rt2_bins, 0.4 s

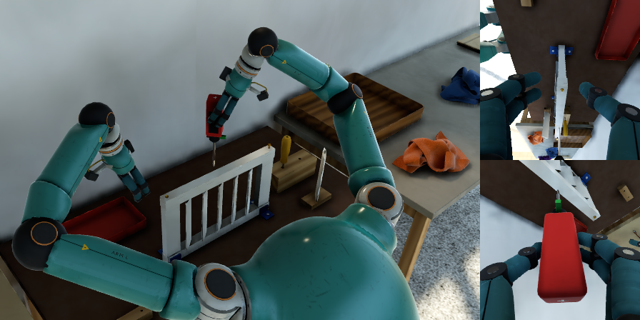R 503 -65 1202, 29 33 -90, -74 67 1, 36, tips 0 -26 145, 12 27 146, -12 27 146. L 471 197 1098, 4 -31 -95, 100 9 1, 48, tips 0 33 146, 12 -32 146, -12 -32 146. Base. Camera -460 610 1935, 63 -50 -60, -59 -81 6

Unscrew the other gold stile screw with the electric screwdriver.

0 122 201 125 127 129 142 213 128 128 128 128 128 128 128 128 128 128 128 128 128 128 128 158 128 128 128 128 128 128 128 128 128 128 128 128
